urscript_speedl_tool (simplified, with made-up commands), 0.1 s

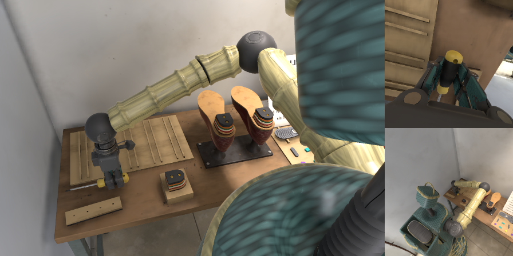R -233 768 581, 1 100 1, 27 0 -96, 32. Base. Camera 822, 2 67 74, 100 -3 0

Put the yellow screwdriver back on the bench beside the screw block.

speedl(in_tool([-0.007, 0.002, 0.057, 0.00, 0.00, 0.00]), a=5)
rq_move(204)
set_base([0.000, 0.000, 0.00])
